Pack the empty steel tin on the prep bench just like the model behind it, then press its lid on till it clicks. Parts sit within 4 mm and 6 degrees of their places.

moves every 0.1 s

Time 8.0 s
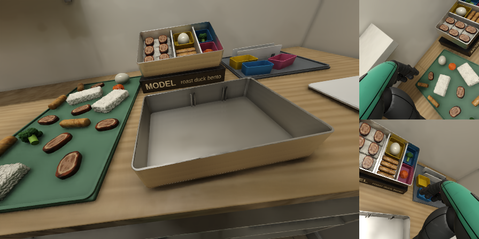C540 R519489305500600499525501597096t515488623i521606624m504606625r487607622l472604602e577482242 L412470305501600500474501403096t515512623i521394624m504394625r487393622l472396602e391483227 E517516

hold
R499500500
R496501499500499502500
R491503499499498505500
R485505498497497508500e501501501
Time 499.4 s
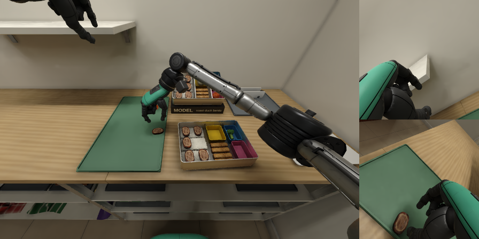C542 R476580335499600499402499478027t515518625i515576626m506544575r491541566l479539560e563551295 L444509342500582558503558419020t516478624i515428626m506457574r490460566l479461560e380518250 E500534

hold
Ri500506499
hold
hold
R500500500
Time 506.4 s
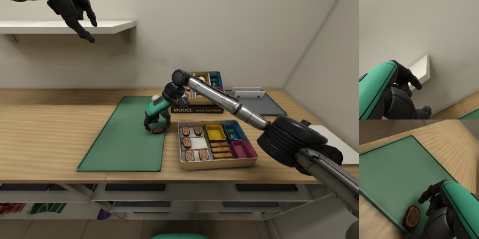C543 R477593335498600499402498479041t515508624i515585625m506544574r490540566l479539560e565557293 L444509342500582558503558419020t516478624i515428626m506457574r490460566l479461560e380518250 E500534

R500513500
R500506499
R500502499
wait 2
Rt500507500i500494500
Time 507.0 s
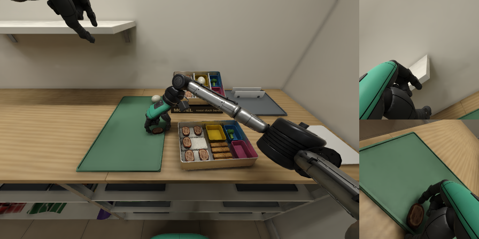C543 R477595335498600499402498479042t515508624i515585625m506544574r490540566l479539560e565559292 L444509342500582558503558419020t516478624i515428626m506457574r490460566l479461560e380518250 E500534

hold
hold
Rt500504500i500495500
Rt500498500i500495500
Ri500495500
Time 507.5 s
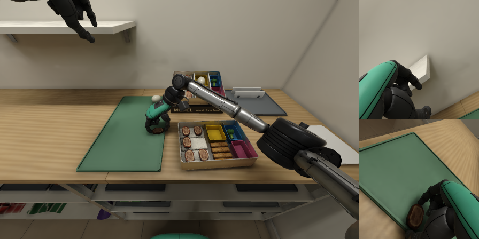C543 R477595335498600499402498479034t515513624i515580625m506544574r490540566l479539560e565559292 L444509342500582558503558419020t516478624i515428626m506457574r490460566l479461560e380518250 E500534

Ri500495500
Rt500503500i500498500m500500499r500500499l500500499
Rm500500498r500500498
Rl500500498
Ri500498500
Rm500500499r500500499
hold
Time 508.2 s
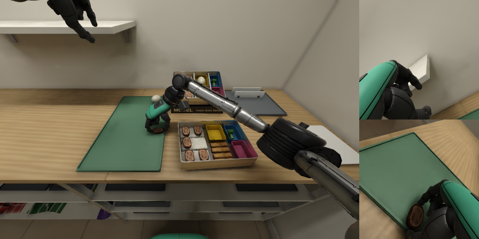C543 R477595335498600499402498479033t515514624i515580625m506544572r490540564l479539558e565559292 L444509342500582558503558419020t516478624i515428626m506457574r490460566l479461560e380518250 E500534

R500497500
R500492500
R500483500t500502500
R500476500500500499500t500502500i500497500e500486504
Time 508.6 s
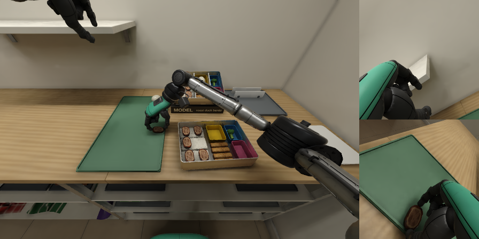C543 R477590335498600499402498479030t515516624i515578625m506544572r490540564l479539558e565558293 L444509342500582558503558419020t516478624i515428626m506457574r490460566l479461560e380518249 E500534

R500477500t500502500
R500487500t500502500i500498500
Rt500502500i500497500m500500503r500500502l500500502
Rt500504500i500495500
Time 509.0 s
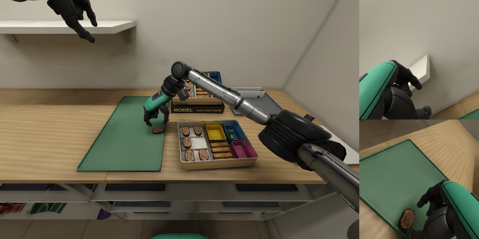C543 R477586336499600499402499479026t515518624i515575625m506543573r490540565l478539558e564554294 L444509342500582558503558419020t516478624i515428626m506457574r490460566l479461560e380518250 E500534

Rt500504500i500495500r500500502
Rt500504500i500495500
Rt500504500i500494500
Rt500504500i500494500
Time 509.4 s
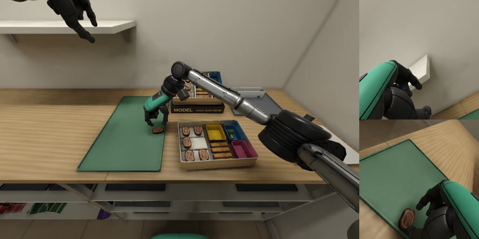C543 R477586336499600499402499479018t515523624i515568626m506543574r490540566l478539559e564554294 L444509342500582558503558419020t516478624i515428626m506457574r490460566l479461560e380518250 E500534

R500499500t500504500i500494500
R500496500t499504500i500494500
R500491500t499504500i500494500
R500486500t500504500i501494500
